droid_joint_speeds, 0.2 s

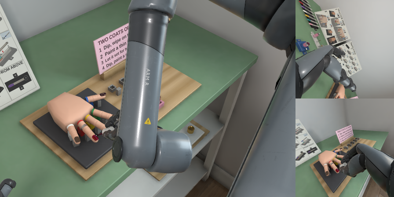R joints 97 34 -122 126 -136 99 37, 421 -153 98, 70 14 -70, 22 -97 3, 8, tips 17 34 123, 24 58 125, 6 59 125, -14 43 56. L joints -34 23 0 130 -88 22 -142, 441 168 267, 48 -86 15, -86 -43 28, 96, tips 17 13 122, 29 -106 123, 6 -107 125, -18 -107 121. Torso joints 682. Base. Camera 133 280 702, 31 -65 -69, -87 -49 8

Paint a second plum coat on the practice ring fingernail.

[0.02, 0.02, 0.00, 0.02, 0.01, 0.00, 0.00, 1.00, 0.000, 0.000, 0.000, 0.000, 0.000, 0.000, 0.000, 0.000, 0.000, 0.000, 0.000, 0.000, 0.00, 0.00, 0.00, 0.00, 0.00, 0.00, 0.00, 0.00, 0.000, 0.000, 0.000, 0.000, 0.000, 0.000, 0.000, 0.000, 0.000, 0.000, 0.000, 0.000, 0.000, 0.000, 0.000, 0.00]
